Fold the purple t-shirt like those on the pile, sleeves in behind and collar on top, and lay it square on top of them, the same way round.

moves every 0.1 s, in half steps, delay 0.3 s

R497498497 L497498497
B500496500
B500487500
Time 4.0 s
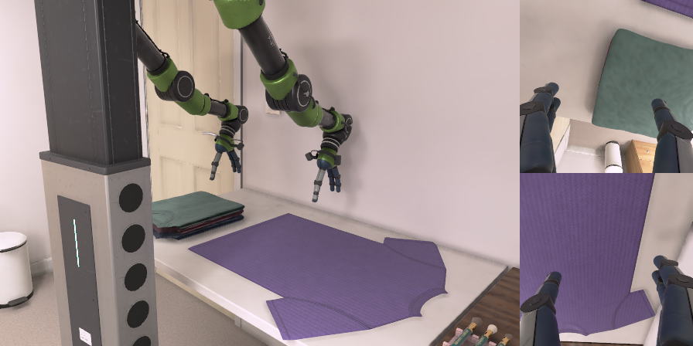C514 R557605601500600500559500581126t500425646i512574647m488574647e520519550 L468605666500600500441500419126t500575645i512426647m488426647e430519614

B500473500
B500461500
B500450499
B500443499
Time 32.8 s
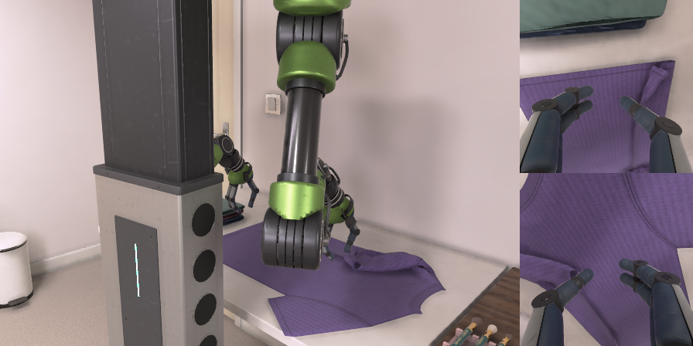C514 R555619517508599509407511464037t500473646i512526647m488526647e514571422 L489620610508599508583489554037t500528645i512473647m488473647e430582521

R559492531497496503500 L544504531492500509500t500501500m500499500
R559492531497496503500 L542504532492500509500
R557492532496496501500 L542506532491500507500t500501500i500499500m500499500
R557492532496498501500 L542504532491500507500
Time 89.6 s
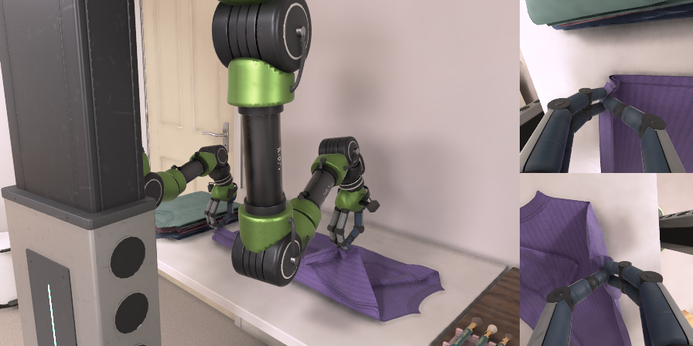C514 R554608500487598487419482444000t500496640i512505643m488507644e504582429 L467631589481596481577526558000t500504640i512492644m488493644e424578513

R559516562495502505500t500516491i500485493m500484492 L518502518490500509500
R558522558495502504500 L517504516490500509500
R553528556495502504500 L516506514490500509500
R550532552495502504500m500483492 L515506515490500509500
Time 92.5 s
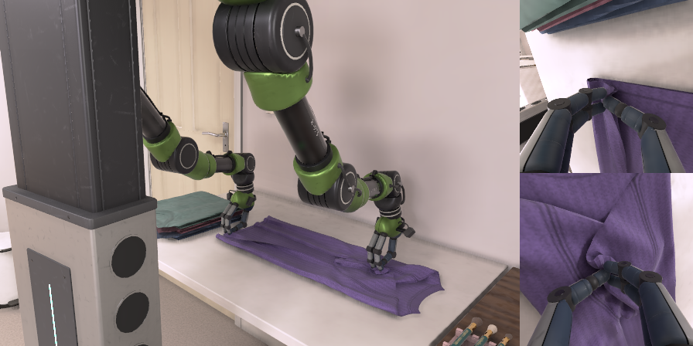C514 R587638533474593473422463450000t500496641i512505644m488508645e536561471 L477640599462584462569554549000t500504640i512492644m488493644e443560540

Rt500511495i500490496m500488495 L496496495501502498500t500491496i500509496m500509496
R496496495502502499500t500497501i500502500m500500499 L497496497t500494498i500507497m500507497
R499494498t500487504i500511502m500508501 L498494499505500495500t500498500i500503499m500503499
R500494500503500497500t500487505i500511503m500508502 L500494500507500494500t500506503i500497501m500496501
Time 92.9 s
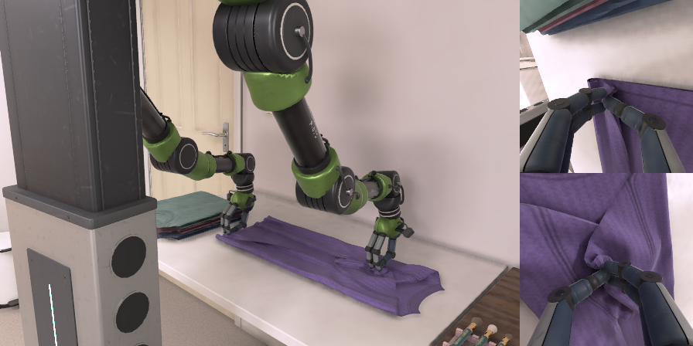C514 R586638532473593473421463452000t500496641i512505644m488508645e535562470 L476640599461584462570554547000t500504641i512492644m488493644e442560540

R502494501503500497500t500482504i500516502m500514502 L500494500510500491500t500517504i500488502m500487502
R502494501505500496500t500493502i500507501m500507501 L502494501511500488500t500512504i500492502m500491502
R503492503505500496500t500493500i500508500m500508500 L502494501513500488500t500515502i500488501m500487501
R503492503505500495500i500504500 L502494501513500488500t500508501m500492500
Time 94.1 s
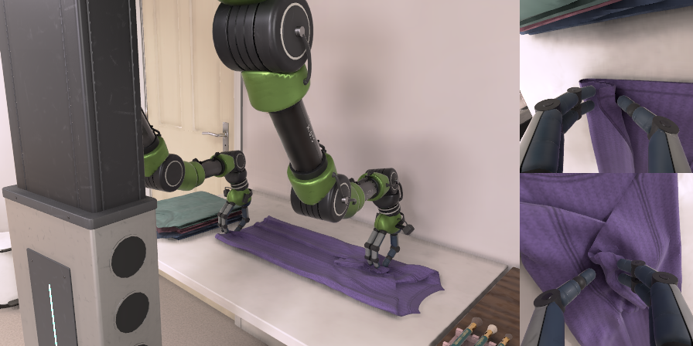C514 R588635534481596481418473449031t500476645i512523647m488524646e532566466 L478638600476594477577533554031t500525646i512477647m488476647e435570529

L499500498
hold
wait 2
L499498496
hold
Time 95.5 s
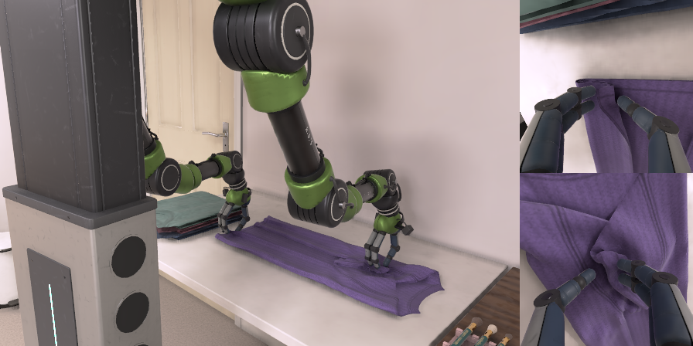C514 R588636534485598486417480449031t500476645i512523647m488524646e530569463 L478638600482597482579525556031t500525646i512477647m488476647e432572525

R502502501515502485500 L512500511514500484500
R508500506511502488500 L512500513511500488500
R514498513510502491500 L515496515510502491500
R522498519508500491500 L515496515509502493500
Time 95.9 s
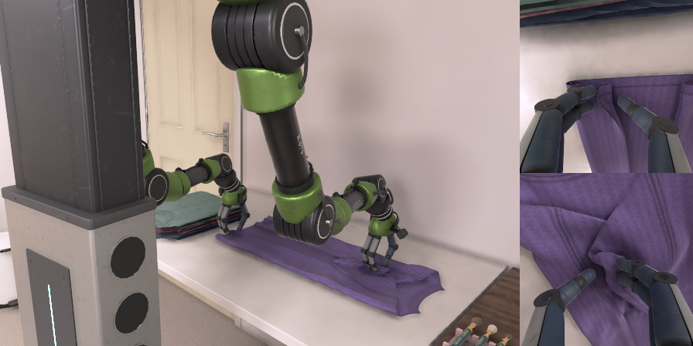C514 R587636533498600498414497448031t500476645i512523647m488524646e523574455 L480638602498600497582504557031t500525646i512477647m488476647e426576517

R528498525508500491500 L517496516507502494500
R533496530507502494500 L518494518505500495500
R534496532505502496500 L520494519505502496500
R533496530503502497500 L521492521
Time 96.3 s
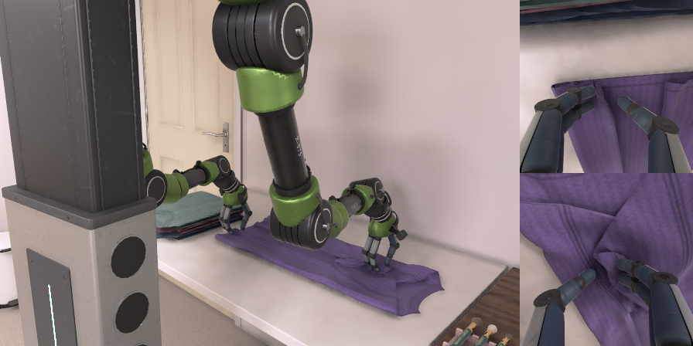C514 R589637535504600504414505449031t500476645i512523647m488524646e522575453 L482638604504600503582495557031t500525646i512477647m488476647e426577516

R531492529 L523492523502504499500
R531488529501502498500 L524488524
R528484525502502499500 L526482524500504500500
R524480520502504499500 L525478522500506500500
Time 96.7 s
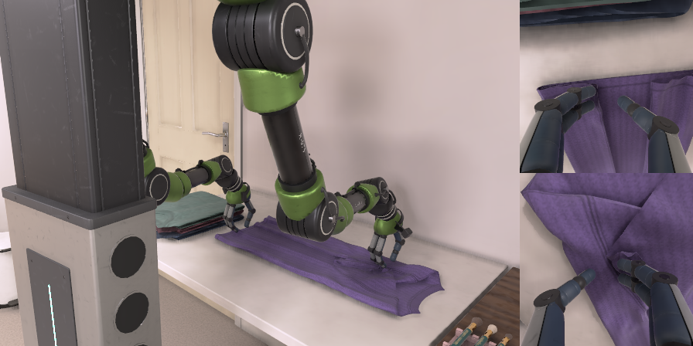C514 R595636541507600507414509450031t500476645i512523647m488524646e525572458 L486637608506600506583492556031t500525646i512477647m488476647e427576518

R515476510500504500500 L522476519500508500500
R509472502501506502500 L518472518500510500500
R505466495499508502500 L515472515501512502500
R503462489499512502500 L513468515499514502500
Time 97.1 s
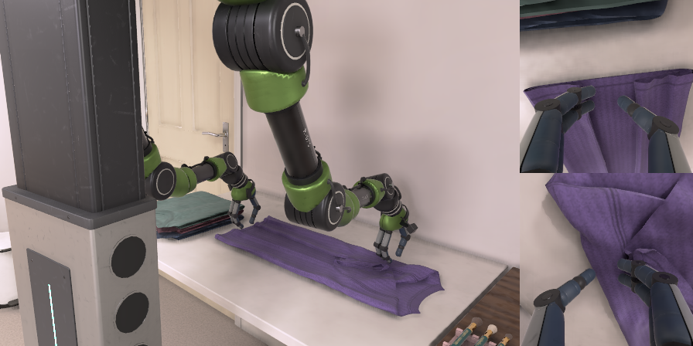C514 R600634545507599508413510451031t500476645i512524647m488524646e530569463 L490635612506600506584492554031t500525646i512477647m488476647e430573524

R501456483497514505500 L512466513499518504500
R502452479495516505500 L510464514497520505500
R499448475496518507500 L510462512497522505500
R498444470494520508500 L507460510495524505500
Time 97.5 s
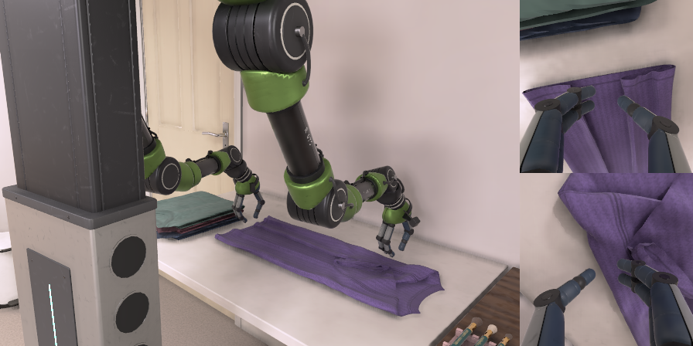C514 R601629545507600507411509455031t500476645i512524647m488524646e530568464 L493631615506600505587493548031t500525646i512477647m488476647e433571528

R491440461494522508500 L505456509493526506500
R489440455491522507500 L502456508493526506500
R490456465493516506500 L501468504
L500482500
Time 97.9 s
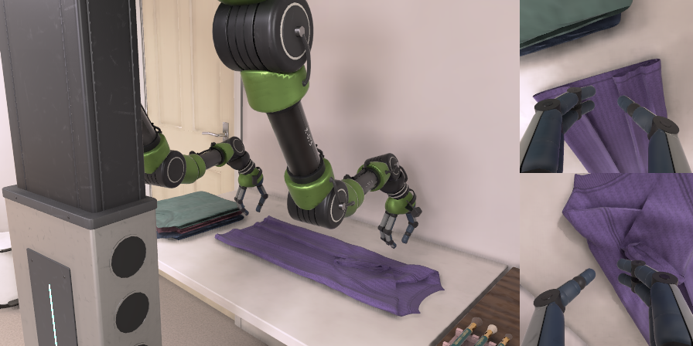C514 R601621541503600504407505464031t500476645i512524647m488524646e531568463 L495625617503600503593496537031t500525646i512477647m488476647e435567533

R496492493
L499496498500502500500
hold
hold
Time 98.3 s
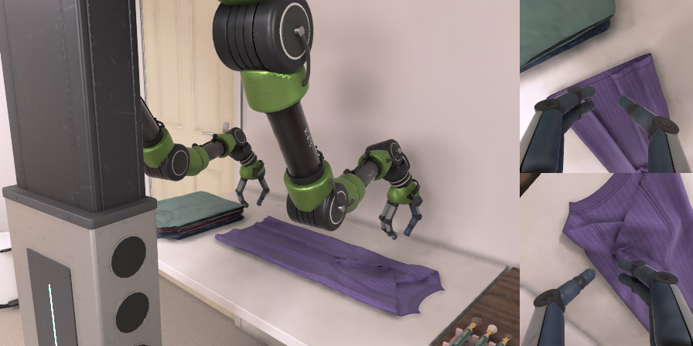C514 R600613536500600501404500474031t500476645i512524647m488524646e530569462 L495619618501600500596500526031t500525646i512477647m488476647e437564537

hold
R490506494501496498500
R481516491503492497500
R471522487503488495500
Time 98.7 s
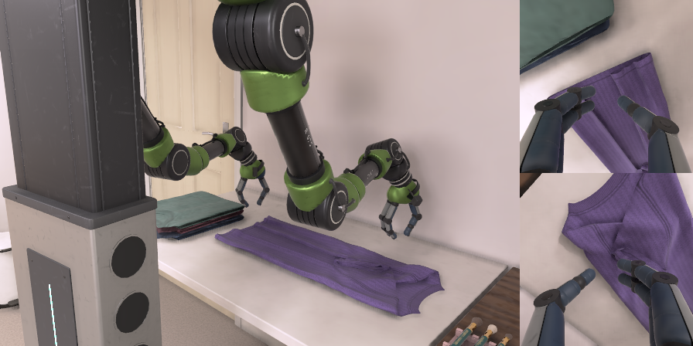C514 R600613536500600500403500474031t500476645i512524647m488524646e530569462 L495619618500600500597500525031t500525646i512477647m488476647e437564537

R470524488505486495500
R470524488505486495500
R470524488505486496500
R470524488505488496500
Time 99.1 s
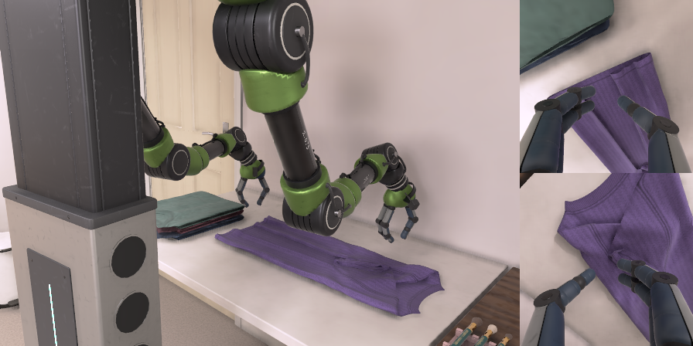C514 R597616534502600501405502469031t500476645i512524647m488524646e528571460 L495619618500600500597500526031t500525646i512477647m488476647e437564537

R470526488503488495500
R470524488503486495500
R470524488503486495500
R470524488505486495500
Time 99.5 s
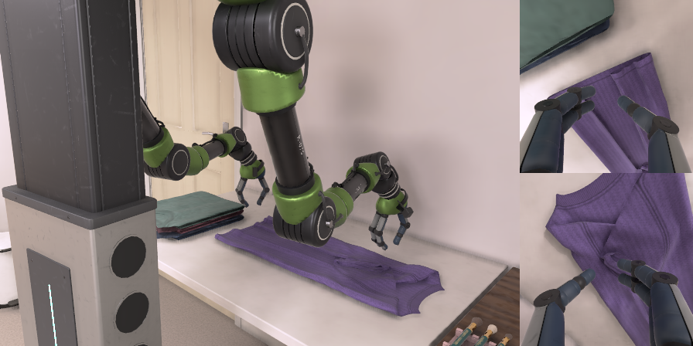C514 R592620533504600504408505462031t500476645i512524647m488524646e523574454 L495619618500600500597500526031t500525646i512477647m488476647e437564537

R471524487505488495500
R471526487505486495500
R470526488503486495500
R470524488503486495500
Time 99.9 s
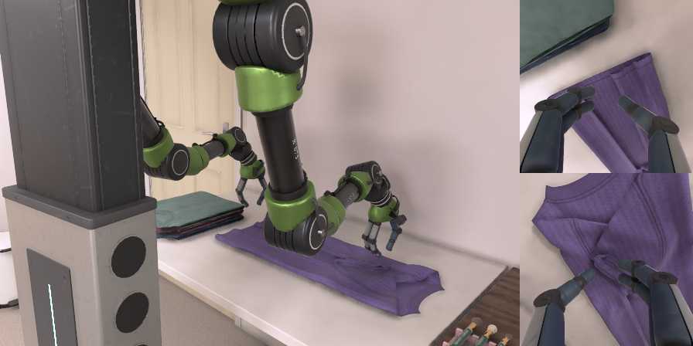C514 R587625531507600506411509455031t500476645i512524647m488524646e519577449 L495619618500600500597500526031t500525646i512477647m488476647e437564537

R472524489503488495500
R481516491
R488508495
hold
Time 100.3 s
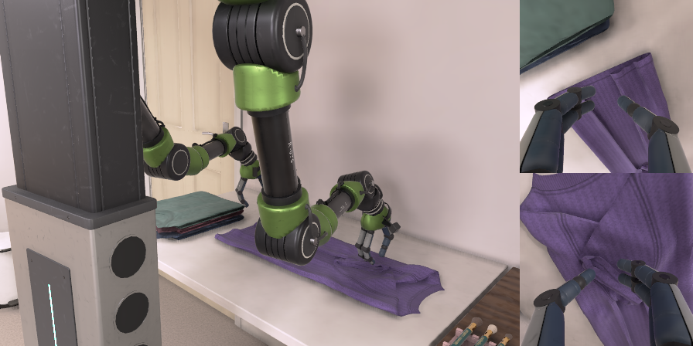C514 R582629530509599509415513448031t500476645i512524647m488524646e514579444 L495619618500600500597500526031t500525646i512477647m488476647e437564537

hold
hold
R499498498
R499488498e502490501 L498488499e501488504
R499472498e502474501 L498472499e501472504
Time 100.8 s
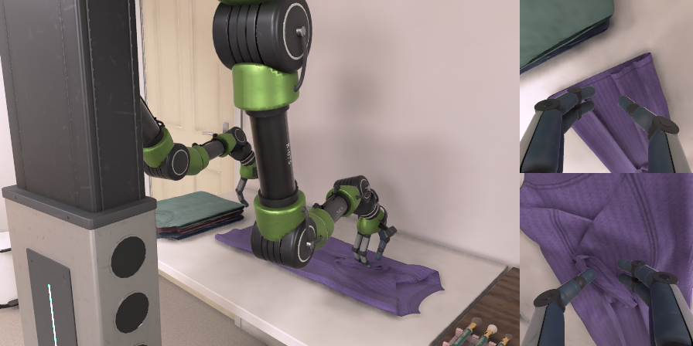C514 R580631529510599510417514446031t500476645i512524647m488524646e512580441 L495619619500600500597500526031t500525646i512477647m488476647e437564538

R499454498e502458501 L499452498e503456503
R499440498e503448503 L499438498e503446503
R499436498e503446503 L499434496e503444503
R499440498e503446503 L499440498e503444503
R499444498e503446503 L499444498e503444503
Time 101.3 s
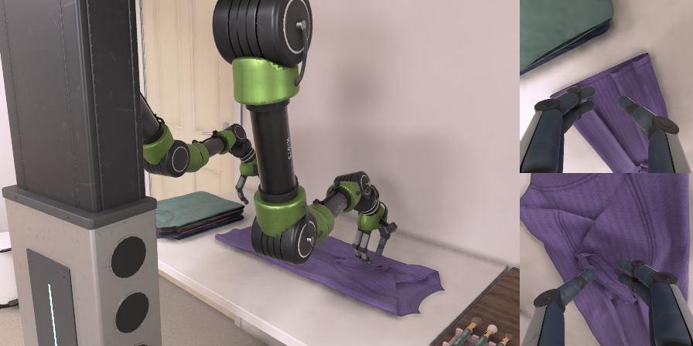C514 R580627529510599510417514446031t500476645i512524647m488524646e512576441 L495616619500600500597500526031t500525646i512477647m488476647e437561538

R499448498e502446501 L499450498e503444503
R499460498e501448502 L499460498e501446504
hold
hold
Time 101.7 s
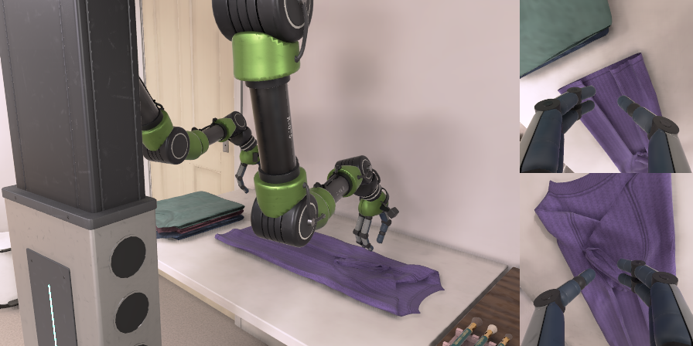C514 R580618529510599510417514446031t500476645i512524647m488524646e512568442 L495606619501600500597500526031t500525646i512477647m488476647e437552538

hold
hold
hold
B501501499
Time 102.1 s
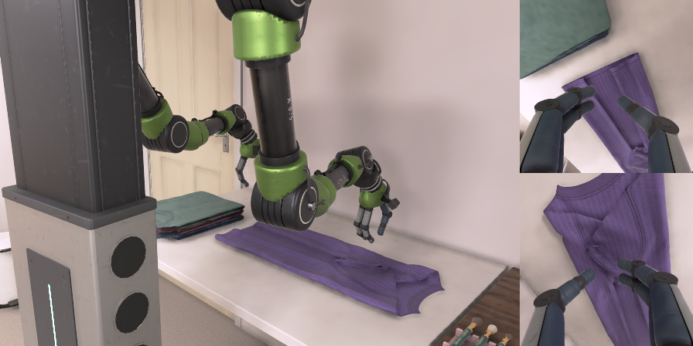C514 R580612529510599510417514446031t500476645i512524647m488524646e512561441 L495601618500600500597500526031t500525646i512477647m488476647e437545538

B502506495
B505514488
B508524480
B511533472
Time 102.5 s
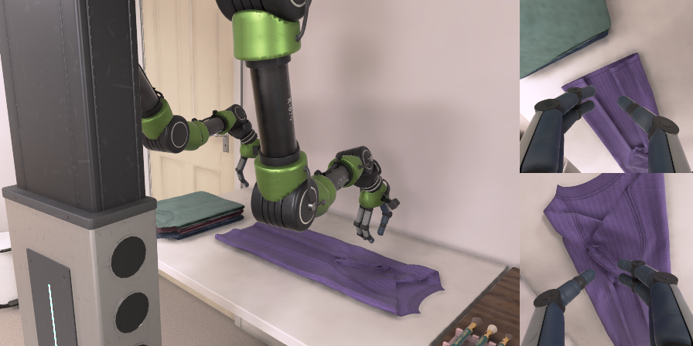C514 R580612529510599510417514446031t500476645i512524647m488524646e512561442 L496601619500600500597500525031t500525646i512477647m488476647e437545538

B513541465
B516548459
B519554453
L498498499 B521559448
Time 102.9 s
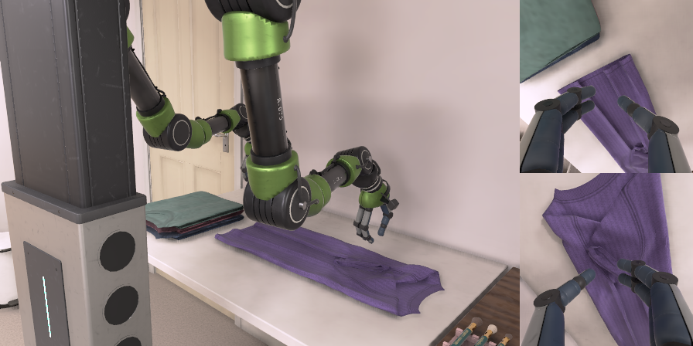C514 R580612529510599509414514451031t500476645i512524647m488524646e507561446 L500600623500600500598500520031t500525646i512477647m488476647e437545546

B522562445
B524565443
B524567442
B524567442
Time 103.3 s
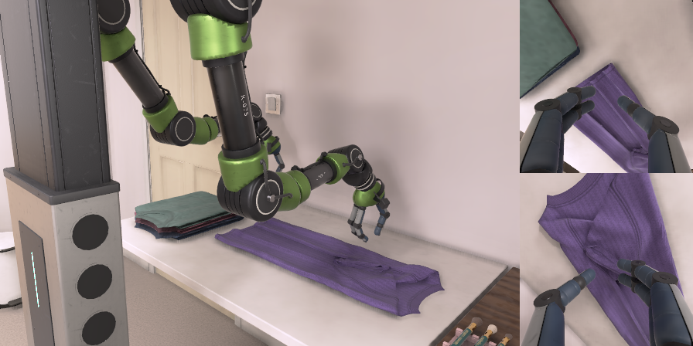C514 R577612530512599508409514461031t500476645i512524647m488524646e494561457 L509600632501600500600499509031t500525646i512477647m488476647e439545565

B524565443
B523563444
B521560448
B519555452
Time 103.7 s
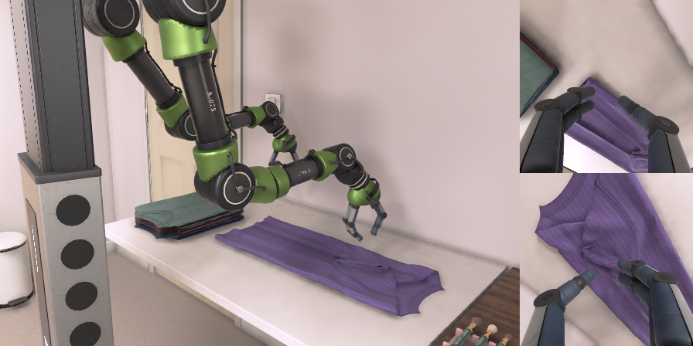C514 R574612531513599506403514479031t500476645i512524647m488524646e480561473 L526601645500600500599500490031t500525646i512477647m488476647e444545589

B517548458
B514541464
B511534471
B509526477
